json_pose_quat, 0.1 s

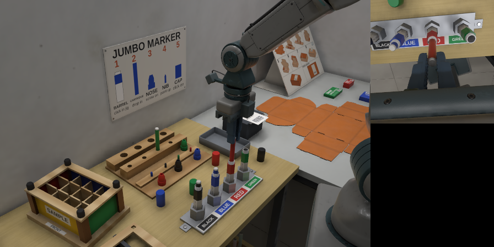R 401 -85 177, -1 1 -100, -30 -95 -1, 12. Camera 204 667 652, 36 -79 -49, -91 -41 0
{"arm": {"position": [0.401, -0.085, 0.177], "rotation": [0.004, -0.988, 0.152, 0.003], "gripper": 0.012}}

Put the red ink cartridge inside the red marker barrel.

{"arm": {"position": [0.401, -0.085, 0.140], "rotation": [0.004, -0.988, 0.152, 0.002], "gripper": 0.010}}
